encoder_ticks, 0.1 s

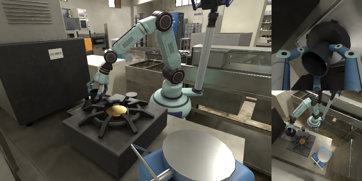R joints 63 12 109 10 28 -153, 225 -489 94, 14 -42 -90, 13 91 -40, 66, tips 0 -35 145, 39 24 146, -35 22 146. Torso joints 204. Camera 1017 -158 462, -92 -10 -39, -9 99 -3
2770,2186,3293,2162,2370,309,66,0,-35,145,39,24,146,-35,22,146,204

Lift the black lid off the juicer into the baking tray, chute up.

2771,2182,3290,2157,2376,314,85,0,-50,146,48,30,146,-44,28,146,204
